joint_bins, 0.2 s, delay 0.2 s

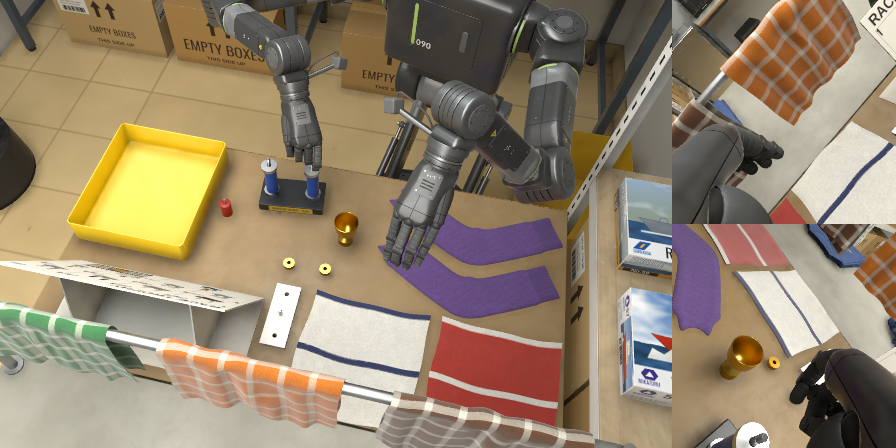R joints 76 56 -68 125 73 -67 23, 415 -137 170, 0 0 -100, 71 70 0, 29, tips 15 16 107, 16 78 108, 6 43 74, -10 40 66, -22 39 60. L joints 82 18 -34 84 37 -111 32, 584 155 342, 0 0 -100, -100 0 0, 96, tips 15 12 123, 21 -106 124, 4 -106 125, -13 -107 122, -28 -104 102. Torso joints 293. Base. Camera 1099 304 1173, -47 -26 -84, -50 87 1

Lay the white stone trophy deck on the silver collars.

128 128 128 128 128 128 128 83 129 126 131 127 130 132 128 128 128 128 128 128 128 128 128 128 128 128 128 128 128 128 255 128 128 128 128 128 128 128 128 128 128 128 128 128 128 128 128 128 128 128
